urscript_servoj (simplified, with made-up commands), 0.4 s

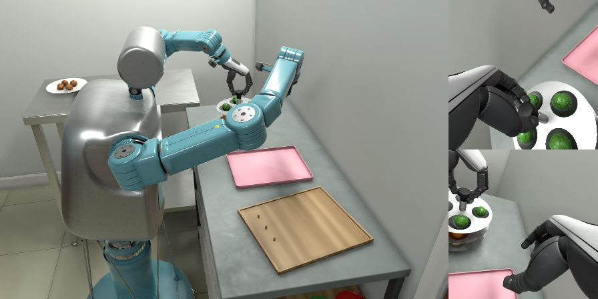R joints 117 4 -78 58 104 -71 5, 581 88 232, -17 12 -98, 58 82 0, 37, tips 15 11 125, 15 82 125, 6 43 74. L joints 143 71 -105 127 84 -78 54, 480 286 192, -1 0 -100, -100 5 1, 23, tips 16 -27 124, 21 -65 125, 4 -65 125. Torso joints 195. Base. Camera 211 -1045 793, 13 83 -54, 99 -16 -2
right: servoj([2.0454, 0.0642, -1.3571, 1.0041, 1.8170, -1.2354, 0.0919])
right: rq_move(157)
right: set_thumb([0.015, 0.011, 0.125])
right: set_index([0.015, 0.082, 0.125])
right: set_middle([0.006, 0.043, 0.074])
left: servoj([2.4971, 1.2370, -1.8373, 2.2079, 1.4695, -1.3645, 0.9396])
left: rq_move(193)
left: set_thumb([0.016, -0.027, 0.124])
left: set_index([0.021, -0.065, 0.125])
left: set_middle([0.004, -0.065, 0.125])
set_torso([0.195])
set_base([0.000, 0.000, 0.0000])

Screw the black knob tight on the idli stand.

right: servoj([2.0473, 0.0624, -1.3566, 1.0006, 1.8178, -1.2374, 0.0906])
right: rq_move(156)
right: set_middle([0.006, 0.044, 0.074])
left: servoj([2.3860, 1.2860, -1.7885, 1.9340, 1.9988, -1.2038, -0.2439])
left: rq_move(232)
left: set_thumb([0.015, -0.040, 0.121])
left: set_index([0.021, -0.058, 0.123])
left: set_middle([0.005, -0.061, 0.123])
set_base([0.000, 0.000, -0.0001])
